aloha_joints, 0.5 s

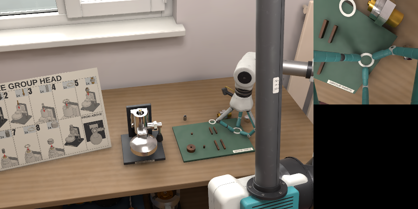R joints 127 53 -107 108 -79 86 -33, 544 -194 -12, 0 0 -100, -8 -100 0, 28, tips 0 -18 166, 20 11 167, -19 10 167. Torso joints 141. Base. Camera -351 365 928, 76 -20 -61, -27 -96 -2
[2.216, 0.932, -1.863, 1.881, -1.385, 1.500, -0.575, 0.16, 0.000, -0.018, 0.166, 0.020, 0.011, 0.167, -0.019, 0.010, 0.167, 0.141, 0.000, 0.000, 0.000]

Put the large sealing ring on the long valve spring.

[2.232, 0.930, -1.851, 1.880, -1.369, 1.522, -0.574, 0.08, 0.000, -0.011, 0.162, 0.007, 0.005, 0.161, -0.006, 0.004, 0.161, 0.141, 0.000, 0.000, 0.000]
